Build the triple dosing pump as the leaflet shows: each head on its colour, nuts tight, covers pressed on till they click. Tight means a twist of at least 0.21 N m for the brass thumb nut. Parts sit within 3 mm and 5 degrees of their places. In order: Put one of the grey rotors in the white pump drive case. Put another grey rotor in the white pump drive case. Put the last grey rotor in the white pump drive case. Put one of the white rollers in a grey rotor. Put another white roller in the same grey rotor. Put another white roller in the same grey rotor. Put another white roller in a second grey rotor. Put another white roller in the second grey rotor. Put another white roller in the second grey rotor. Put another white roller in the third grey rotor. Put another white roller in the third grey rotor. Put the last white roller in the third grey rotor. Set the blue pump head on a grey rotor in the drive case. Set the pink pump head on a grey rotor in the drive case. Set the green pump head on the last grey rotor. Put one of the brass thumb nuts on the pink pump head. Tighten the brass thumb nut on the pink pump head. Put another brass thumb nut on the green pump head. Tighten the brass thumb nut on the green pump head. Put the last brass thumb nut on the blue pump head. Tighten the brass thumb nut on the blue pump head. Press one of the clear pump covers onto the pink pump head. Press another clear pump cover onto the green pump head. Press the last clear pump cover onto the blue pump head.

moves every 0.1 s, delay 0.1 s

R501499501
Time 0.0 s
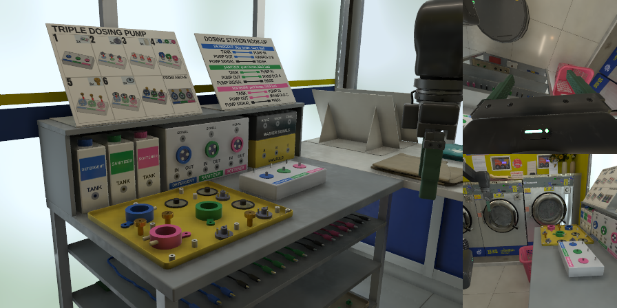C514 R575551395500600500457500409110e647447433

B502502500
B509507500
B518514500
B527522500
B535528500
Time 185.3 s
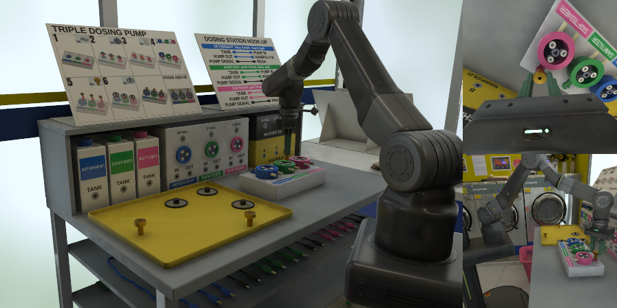C514 R553586591500600500469500405027e565480512

R501501499500555500500
R501501499500555500500
R501501499500556500500
R500501499500556500500
R500501499500555500500
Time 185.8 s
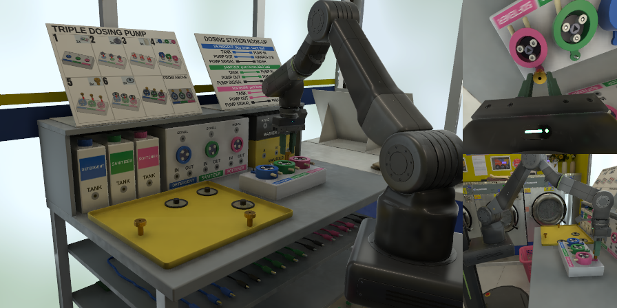C514 R553586591500600500403500475027e565481512

R500501499500555501500
R500501499500556501500
R500501499500556500500
R500501499500555500500
R500501499500555501500
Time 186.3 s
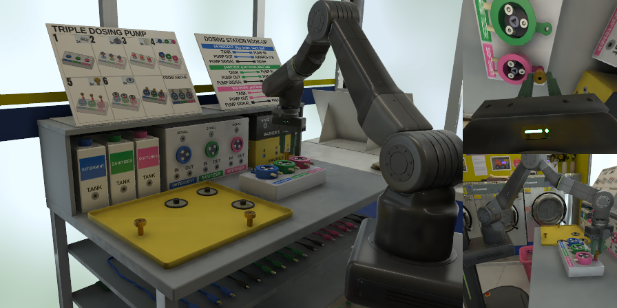C514 R553586591500600500421500561027e565481512

R500501499500556500500
R500501499500556500500
R500501499501555500500
R500501499500555500500
R500501499500556500500
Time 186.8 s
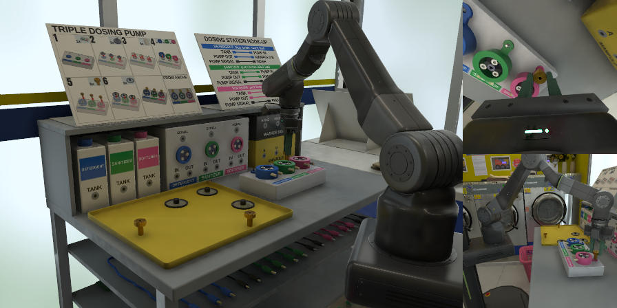C514 R553586591500600500520500598027e565481512

R500501499501556500500
R500501499500552500514
R500501499500533500507
hold
hold
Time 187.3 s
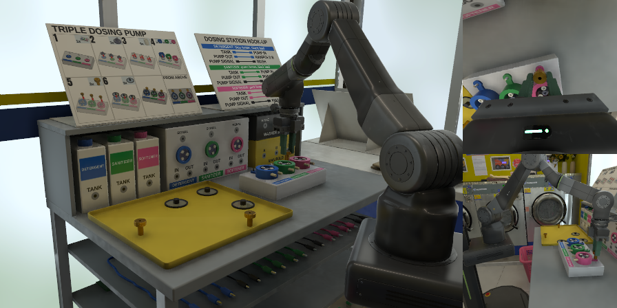C514 R553586591500600500583500556027e565481512

hold
hold
hold
hold
hold
R500499499501478500500
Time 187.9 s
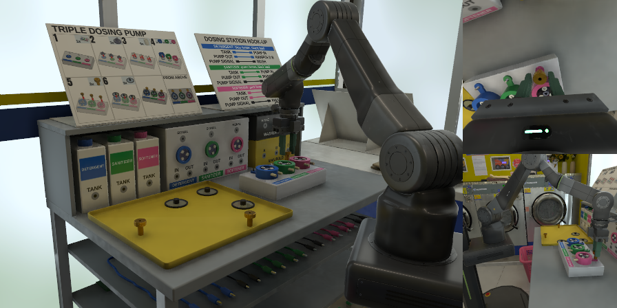C514 R553587591500600500584500554034e565481512

R500499499501455500500
R501499499500445500500
R501499499500444500500
R501499499500444500500
R500498498500445500500
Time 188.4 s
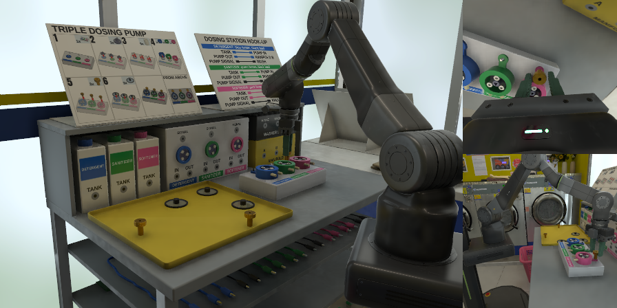C514 R553587591500600500526500597034e565481512

R500498499500445500500
R500499499500444500500
R501499499500444500500
R501499499500444500500
R500499499500445500500
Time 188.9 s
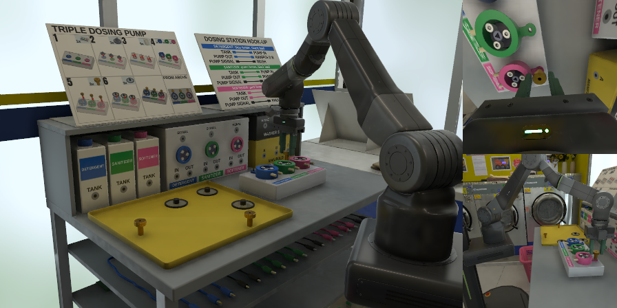C514 R553587591500600500424500565034e565481512

R500499498500445500500
R500498498500444500500
R501498499500444500500
R501499499501445500500
R501499499501445500500
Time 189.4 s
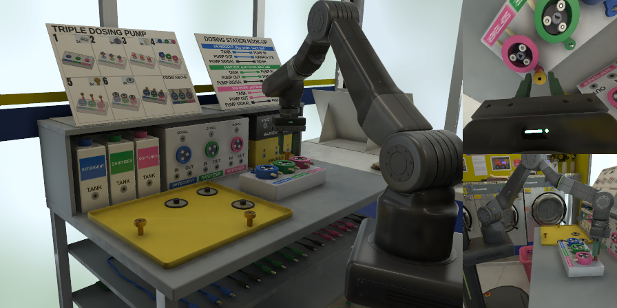C514 R553586591500600500402500478034e565481512

R500498499500444500500
R500499499500444500500
R500499499500444500500
R501499498500445500500
R501499499501445500500
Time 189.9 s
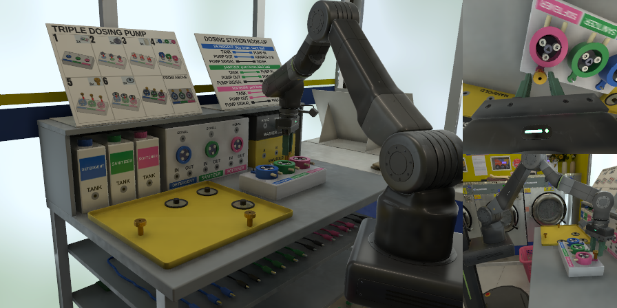C514 R553586591500600499469499405034e565481512

R501499499501444500500
R500498499500444500500
R500498499500444500500
R500499499500445500500
R501499498501445500500
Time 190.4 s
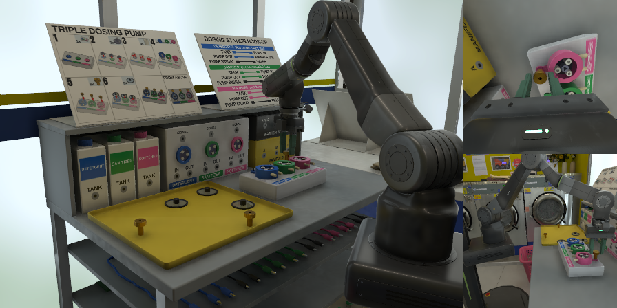C514 R553586591500600499573500431034e565481512

R500499498501444500500
R500498499500448500500
R500499499500467500500
R501499499
hold
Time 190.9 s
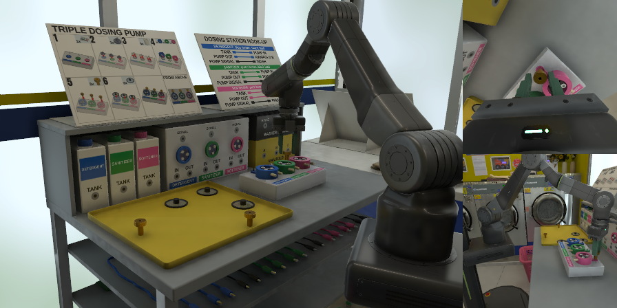C514 R553586591500600500600500503034e565481512

R501499499500500500481
hold
R500499499
hold
hold
hold
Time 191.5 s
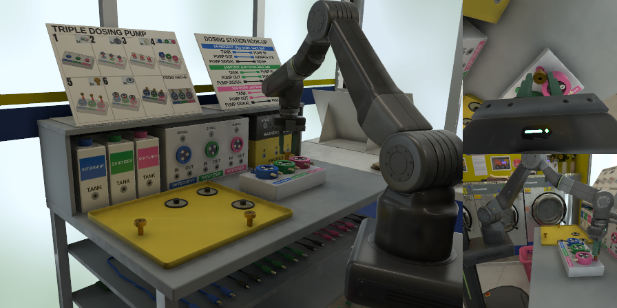C514 R553586591500600500600500505027e565481512

hold
hold
R500499499500523500500
R500499499500546500500
R500499499500555500500
R500499499500555500500
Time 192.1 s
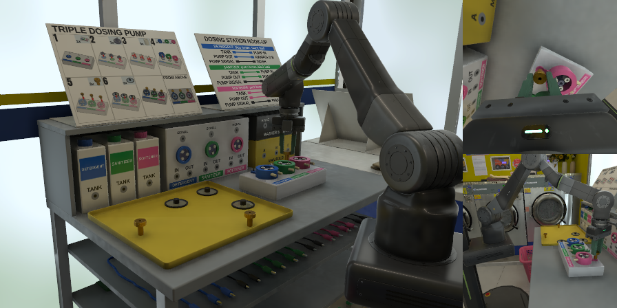C514 R553586591500600500589500453027e565481512

R500499499500556500500
R500499499500556500500
R500499499500556500500
R500499499500556500500
R500499499500555500500
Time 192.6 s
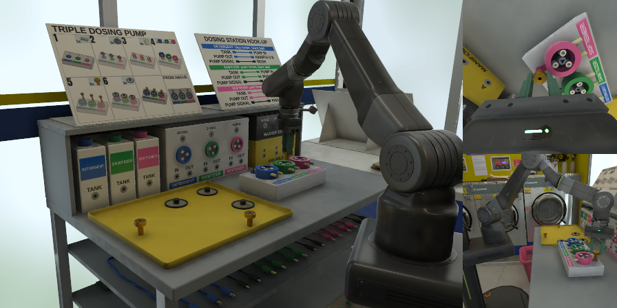C514 R553586591500600500516500401027e565481512

R500499499500555500500
R500499499500556500500
R500499499500556500500
R500499499500556500500
R500499499500556500500
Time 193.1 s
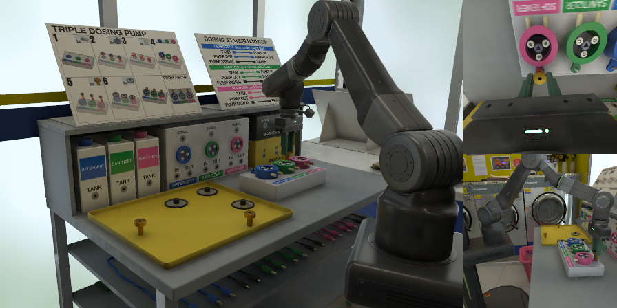C514 R553586591500600500424500435027e565480512

R500499499500555500500
R500499499500555500500
R500499499500556500500
R500499499500556500500
R500499499500556500500
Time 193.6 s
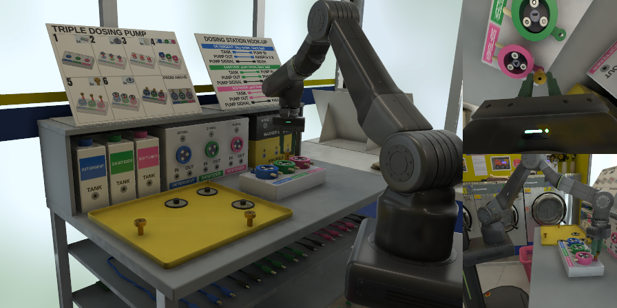C514 R553586591500600500409500541027e565480512

R500499499500556500500
R501499499500555500500
R501499499500555500500
R501499499500556500500
R501499499500556500500
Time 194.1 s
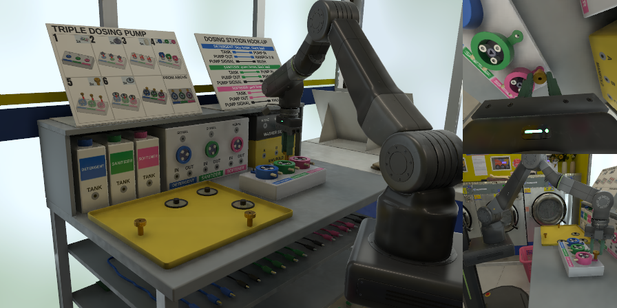C514 R553586591500600500478500598027e565480512

R501499499500556500500
R501499499500556500500
R501499499500556500500
R501499499500552500515
R500499499500533500507
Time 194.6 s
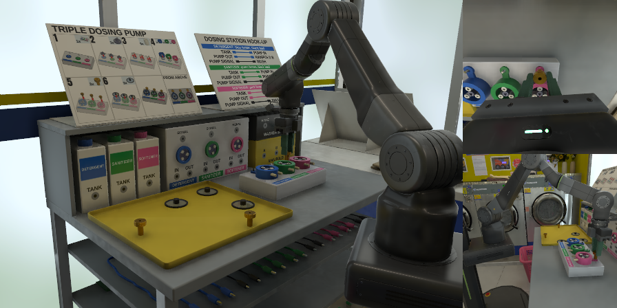C514 R553587591500600500578500562027e565481512

hold
hold
hold
hold
hold
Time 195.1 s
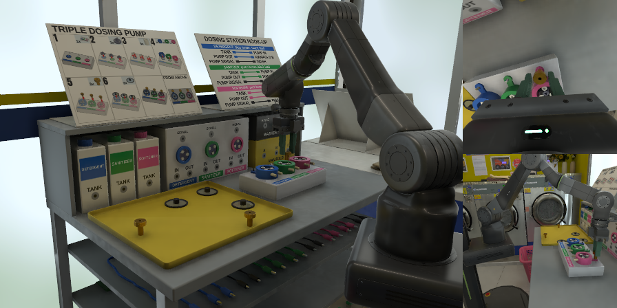C514 R553587591500600500584500554034e565481512

hold
R501499499500477500500
R501499499501455500500
R501499499501445500500
R500499498500444500500
R500499498500444500500
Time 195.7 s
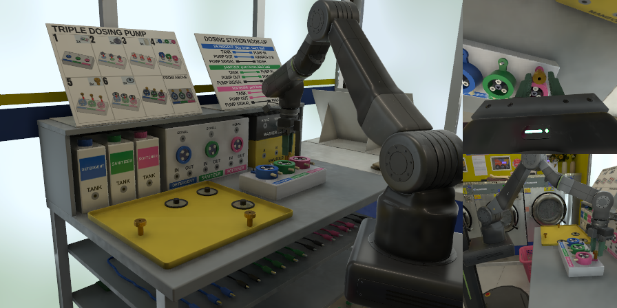C514 R553587591500600501536499593034e565480512

R500499499500445500500
R501499499500445500500
R501499499500444500500
R501499498500444500500
R500499498500445500500
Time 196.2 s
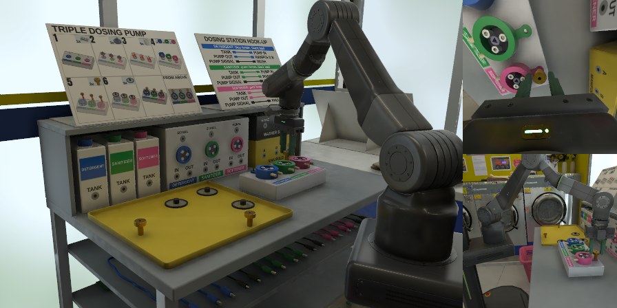C514 R553587591500600500438500579034e565480512

R500499499500445500500
R500499499500444500500
R501499499500444500500
R501499499500445500500
R500499499500445500500
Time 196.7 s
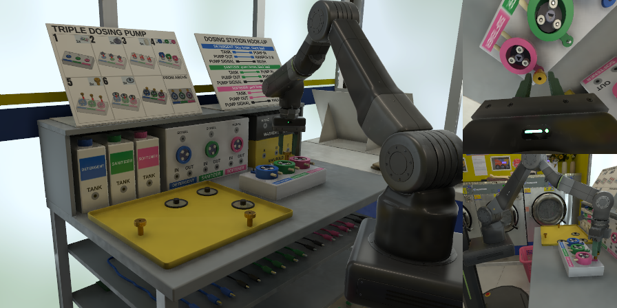C514 R553587591500600500402500478034e565481512

R500499499501444500500
R500499499501444500500
R501498498500444500500
R501499498500444500500
R501499499500445500500
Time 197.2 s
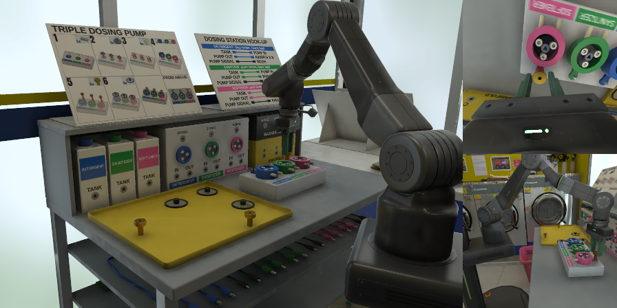C514 R553587591500600499459499409034e565481512

R500499499500445500500
R500499499501444500500
R500499499501444500500
R501498499500445500500
R501499499500445500500
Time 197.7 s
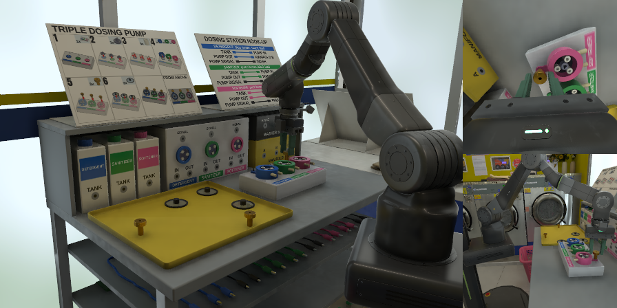C514 R553587591500600499565499424034e565481512

R501499499500444500500
R500499498500444500500
R500499499501448500500
R500499499501467500500
hold
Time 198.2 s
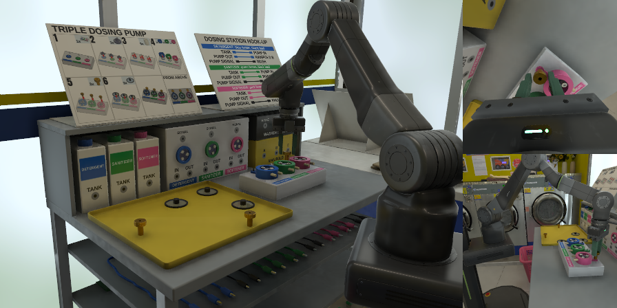C514 R553587591501600500600499503034e565481512

hold
R501499499500500500481
hold
hold
hold
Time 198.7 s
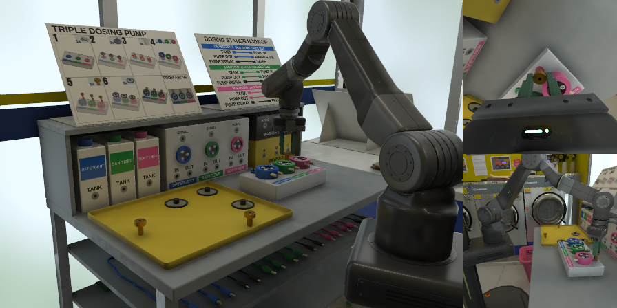C514 R553587591501600500600499505027e565481512

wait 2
R500499498500523500500
R500499498500546500500
R500499498500555501500
R500499498500555501500
R500499499500556500500
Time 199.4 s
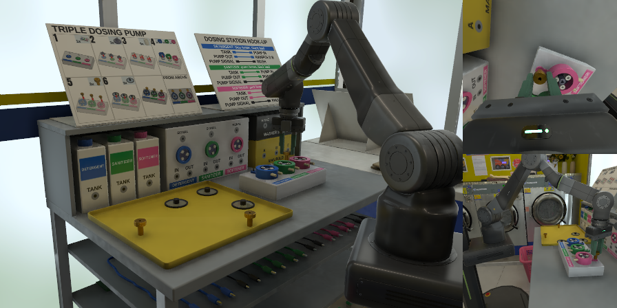C514 R553587591501600500589499454027e565481512

R500499499500556500500
R500499499500556501500
R500499499500556501500
R500499499500556500500
R500499499500555500500
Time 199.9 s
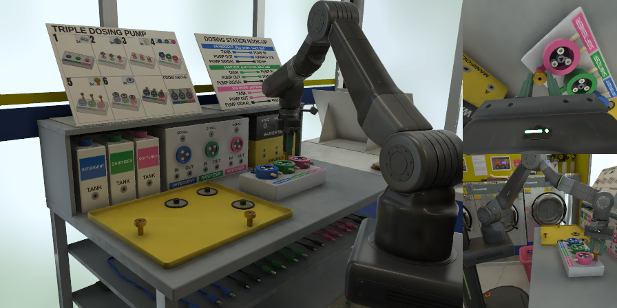C514 R553587591500600499506499400027e565481512

R500499499500555500500
R500499499500556500500
R500499499500556500500
R500499499500556500500
R500499500500556500500
